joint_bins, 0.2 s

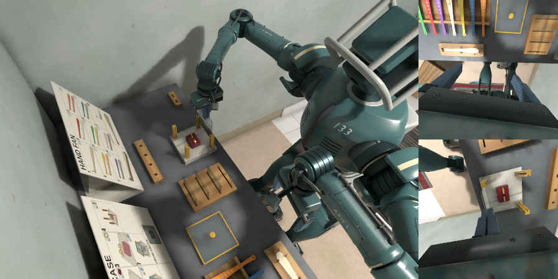R joints 95 70 -95 122 -88 89 -50, 375 -291 942, 0 1 -100, 98 20 0, 2. L joints 115 52 -87 130 116 -97 80, 307 172 1070, 0 0 -100, 0 -100 0, 110. Torso joints 369. Base. Camera 622 386 1768, -22 -55 -81, -95 32 4

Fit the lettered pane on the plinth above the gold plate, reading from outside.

126 128 127 128 126 126 128 1 128 128 128 128 128 128 128 255 128 128 128 128
